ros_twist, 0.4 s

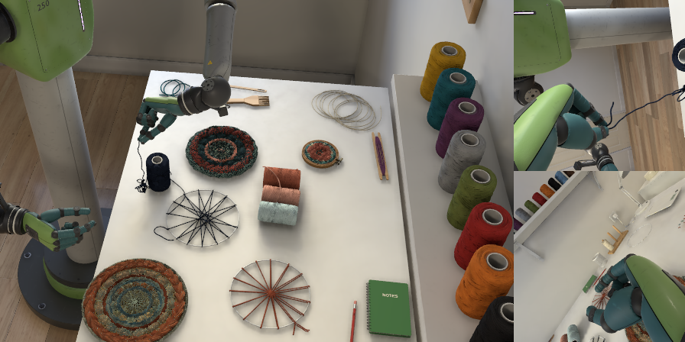R 471 -343 240, 53 85 -4, 85 -53 1, 13, tips 15 27 124, 15 66 125, 6 44 75, -10 40 66, -21 39 59. L 432 -93 272, -18 -76 -62, 97 -23 0, 0, tips 15 -42 124, 17 -51 126, 7 -45 63, -10 -43 56, -22 -42 51. Camera 1244 -955 1408, -34 59 -73, 85 53 4

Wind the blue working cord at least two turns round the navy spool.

right_twist: {linear: {x: 0.000, y: 0.000, z: 0.000}, angular: {x: 0.00, y: 0.00, z: 0.00}}
right_gripper: {position: 0.013}
right_thumb: {thumb_x: 0.000, thumb_y: 0.000, thumb_z: 0.000}
right_index: {index_x: 0.000, index_y: 0.000, index_z: 0.000}
right_middle: {middle_x: 0.000, middle_y: 0.000, middle_z: 0.000}
right_ring: {ring_x: 0.000, ring_y: 0.000, ring_z: 0.000}
right_little: {little_x: 0.000, little_y: 0.000, little_z: 0.000}
left_twist: {linear: {x: 0.122, y: 0.137, z: -0.067}, angular: {x: 0.05, y: -0.01, z: -0.22}}
left_gripper: {position: 0.000}
left_thumb: {thumb_x: 0.000, thumb_y: 0.000, thumb_z: 0.000}
left_index: {index_x: 0.000, index_y: 0.000, index_z: 0.000}
left_middle: {middle_x: 0.000, middle_y: 0.000, middle_z: 0.000}
left_ring: {ring_x: 0.000, ring_y: 0.000, ring_z: 0.000}
left_little: {little_x: 0.000, little_y: 0.000, little_z: 0.000}
